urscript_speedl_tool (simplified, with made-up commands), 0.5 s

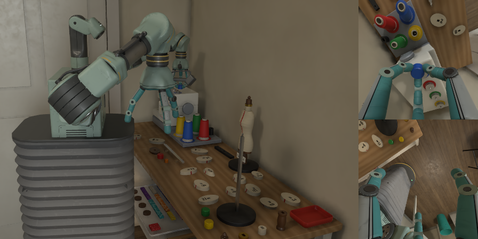R -53 299 966, 0 100 0, -61 0 -79, 142, tips 0 -82 147, 71 41 147, -71 41 147. L 15 412 1976, 0 100 -2, -89 -1 -45, 23, tips 0 18 146, 17 -10 146, -17 -10 146. Base. Camera 696, 1 29 96, 100 -3 0

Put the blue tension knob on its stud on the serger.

right: speedl(in_tool([0.000, 0.000, 0.000, 0.00, 0.00, 0.00]), a=5)
right: rq_move(0)
right: set_thumb([0.000, 0.000, 0.000])
right: set_index([0.000, 0.000, 0.000])
right: set_middle([0.000, 0.000, 0.000])
left: speedl(in_tool([-0.036, -0.009, 0.009, -0.01, -0.01, -0.22]), a=5)
left: rq_move(241)
left: set_thumb([0.000, 0.000, 0.000])
left: set_index([0.000, 0.000, 0.000])
left: set_middle([0.000, 0.000, 0.000])
set_base([0.000, 0.000, 0.000])
